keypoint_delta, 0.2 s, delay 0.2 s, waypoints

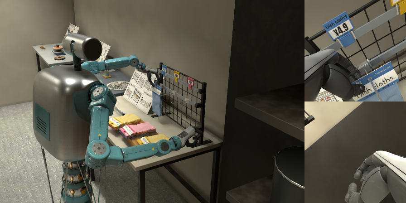R 220 743 1375, 71 57 41, 49 -82 29, 6, tips 18 32 107, 18 62 108, 6 43 74. L 16 731 2145, 23 96 -15, -85 12 -52, 12, tips 15 -33 124, 21 -60 125, 4 -61 126. Base. Camera 1005, 0 37 93, 100 0 0

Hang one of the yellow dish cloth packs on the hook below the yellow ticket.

R500499499498505499502498502t500499500i500501501m500500500 L466457481492500497505499505t500504500i500496500m500497499 B501500500
